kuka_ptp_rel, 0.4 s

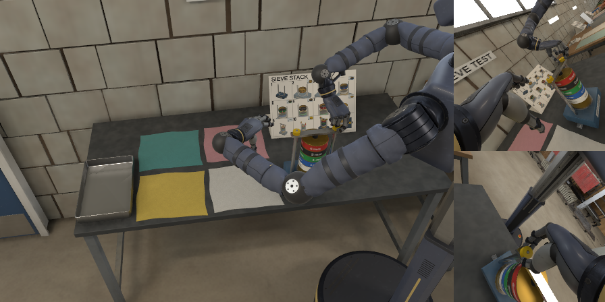R joints 80 23 -106 87 118 -82 -113, 399 -72 289, 0 0 -100, -99 16 0, 21, tips 15 24 124, 24 60 126, 6 61 125, -10 40 61, -21 40 55. L joints 38 36 -29 63 117 -84 -89, 552 206 328, 2 -57 -82, -3 82 -58, 96, tips 15 12 123, 21 -106 124, 4 -106 125, -13 -107 122, -28 -104 102. Torso joints 911. Base. Camera -143 1088 1324, 51 -51 -69, -73 -69 -3

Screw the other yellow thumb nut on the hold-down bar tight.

R: PTP_REL {A1 0.08, A2 1.49, A3 -0.12, A4 0.96, A5 0.93, A6 2.70, A7 3.44}
R: GRIP(6.1)
R: SET_thumb({thumb_x 0.1, thumb_y 2.4, thumb_z -1.1})
R: SET_ring({ring_x 0.1, ring_y 1.1, ring_z -2.1})
R: SET_little({little_x -0.5, little_y 0.0, little_z -2.5})
L: PTP_REL {A1 0.00, A2 0.01, A3 0.00, A4 0.08, A5 -0.01, A6 0.03, A7 0.06}
